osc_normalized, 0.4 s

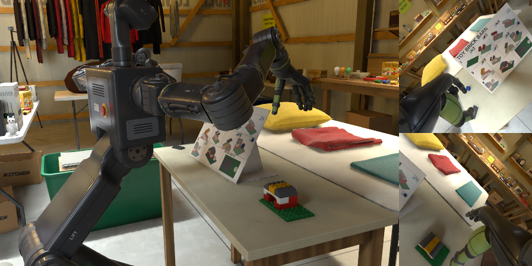R 376 -395 311, 0 0 -100, 100 0 0, 96, tips 15 -12 123, 21 106 124, 4 106 125, -13 107 122, -28 104 102. L 351 318 273, 1 -1 -100, -93 38 -1, 23, tips 16 -21 122, 16 -73 123, 6 -45 62, -10 -43 56, -22 -42 51. Base. Camera -417 -1136 496, 52 82 -23, 84 -54 -3

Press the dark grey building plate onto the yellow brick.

[0.000, -0.009, -0.004, 0.000, 0.000, 0.000, -1.00, 0.000, 0.000, 0.000, 0.000, 0.000, 0.000, 0.000, 0.000, 0.000, 0.000, 0.000, 0.000, 0.000, 0.000, 0.000, 0.001, -0.007, 0.006, 0.005, 0.003, 0.001, 0.51, 0.000, 0.000, 0.000, 0.000, 0.000, 0.000, 0.000, 0.000, 0.000, 0.000, 0.000, 0.000, 0.000, 0.000, 0.000, 0.002, 0.095, 0.062]
